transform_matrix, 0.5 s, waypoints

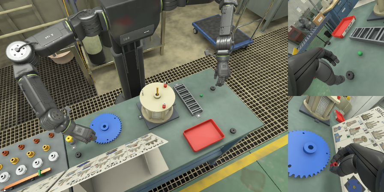R 447 -417 74, 0 0 -100, 61 79 0, 8, tips 13 29 105, 20 48 106, 5 51 105, -8 35 48, -18 35 44. L 463 308 82, 0 0 -100, -92 39 0, 37, tips 12 -15 105, 20 -64 105, 6 -64 106, -9 -34 55, -18 -33 50. Base. Camera 837 -281 824, -53 21 -82, 44 90 -6
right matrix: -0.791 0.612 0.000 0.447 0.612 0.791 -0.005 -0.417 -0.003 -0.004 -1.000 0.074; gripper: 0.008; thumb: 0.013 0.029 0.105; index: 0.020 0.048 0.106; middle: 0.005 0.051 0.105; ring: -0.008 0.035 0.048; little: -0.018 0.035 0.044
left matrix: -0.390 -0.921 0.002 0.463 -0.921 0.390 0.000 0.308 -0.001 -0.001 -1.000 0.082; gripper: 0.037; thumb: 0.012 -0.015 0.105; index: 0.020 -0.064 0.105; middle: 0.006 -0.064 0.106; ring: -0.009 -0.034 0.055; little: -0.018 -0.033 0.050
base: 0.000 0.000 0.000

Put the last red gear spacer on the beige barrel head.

right matrix: -0.916 0.400 0.001 0.416 0.400 0.916 0.007 -0.245 0.001 0.007 -1.000 0.185; gripper: 0.000; thumb: 0.014 0.038 0.102; index: 0.019 0.044 0.104; middle: 0.005 0.048 0.104; ring: -0.009 0.034 0.049
left matrix: -0.390 -0.921 0.002 0.463 -0.921 0.390 0.000 0.308 -0.001 -0.002 -1.000 0.082; ring: -0.009 -0.034 0.056
